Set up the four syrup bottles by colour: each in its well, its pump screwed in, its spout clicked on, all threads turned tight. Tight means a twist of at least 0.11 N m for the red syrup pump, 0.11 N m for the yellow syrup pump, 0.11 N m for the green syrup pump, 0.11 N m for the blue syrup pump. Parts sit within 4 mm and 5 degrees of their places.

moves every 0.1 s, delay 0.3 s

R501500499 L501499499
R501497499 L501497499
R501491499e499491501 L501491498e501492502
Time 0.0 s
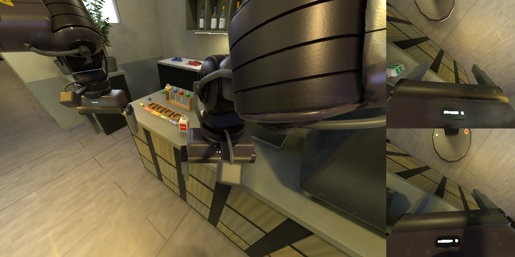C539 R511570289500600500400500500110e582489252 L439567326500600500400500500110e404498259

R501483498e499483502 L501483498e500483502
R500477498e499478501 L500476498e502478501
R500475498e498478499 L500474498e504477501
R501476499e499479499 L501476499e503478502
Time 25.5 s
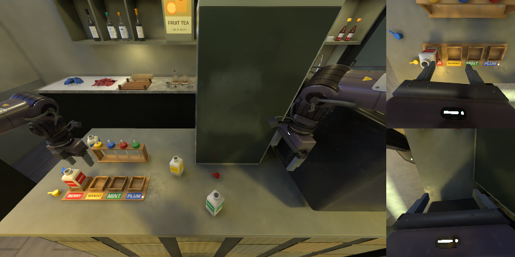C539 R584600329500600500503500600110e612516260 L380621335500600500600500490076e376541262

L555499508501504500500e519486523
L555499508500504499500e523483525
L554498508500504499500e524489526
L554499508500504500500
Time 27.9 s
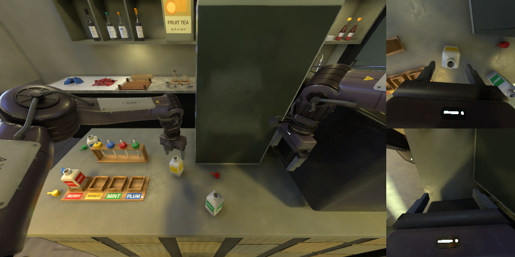C539 R584600329500600500503500600110e611516260 L477628351500600500593500464076e426535300

L497500499
R498499498 L498500499
hold
hold
L500506498
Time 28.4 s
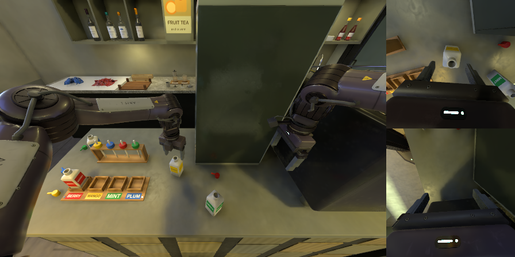C539 R583600329500600500503500600110e611516260 L476628351500600500593500464076e426535300

L500514498
L500524498
L499530498
L499529498
L499524498
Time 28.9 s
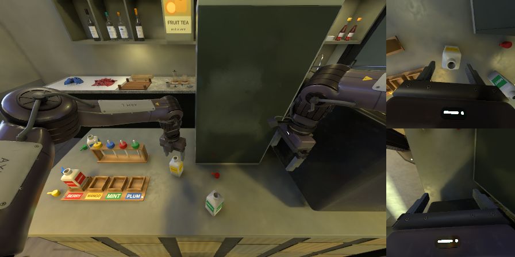C539 R583600329500600500503500600110e611516260 L476631351500600500593500464076e426537301

L500517498500501499500
L499510499
L499504499
hold
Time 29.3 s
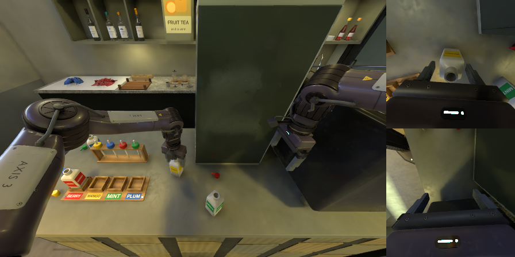C539 R583600329500600500503500600110e611516260 L477644351500600500593500464076e427543302

hold
L499499499500500500473
hold
hold
L499499498
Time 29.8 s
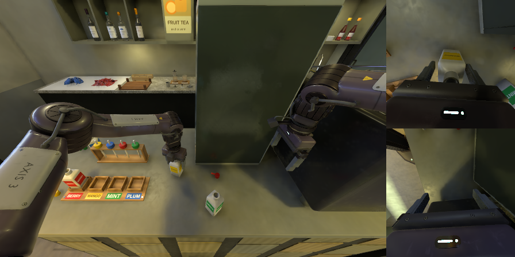C539 R583600329500600500503500600110e611516260 L477647351500600500593500463076e427545303

hold
hold
hold
L499499499500500500494
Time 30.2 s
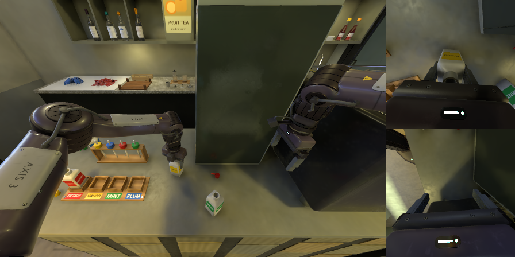C539 R583600329500600500503500600110e611516260 L477647351500600500593500463054e428545303

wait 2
L498489498501499500500
L494479497501498500500
R499498498 L479475495500497500500e484484493
L463476491499495500500e472483488
L453481489500494499500
L448487489500494500500
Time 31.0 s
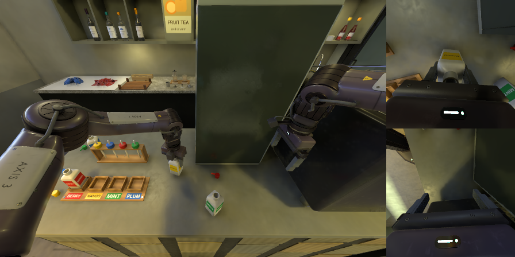C539 R583600329500600500503500600110e611516260 L476642350500600501594500465054e426543302

L447492489500494500500
L448495488499494500500
L447497488499495500500
L447498488500495500500e471499477
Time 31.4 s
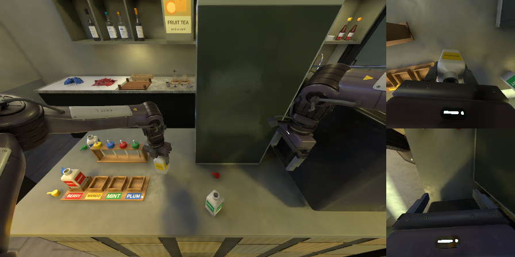C539 R583599329500600500503500600110e611516260 L457634347500600501596500472054e410537295

L447498488500495501500
L447499488500495501500
L447500488500495500500
L447500489500494500500
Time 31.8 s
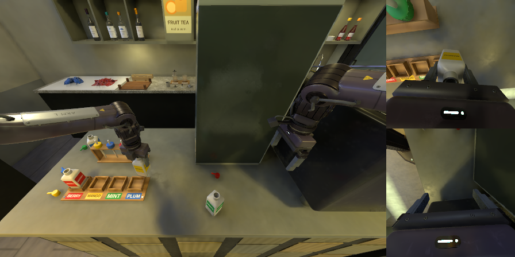C539 R584600329500600500503500600110e611516260 L434633342501600500598499481054e394536284

L448500489500494500500
L448501488500495501500
L449502488500495501500
L451502489500495500500
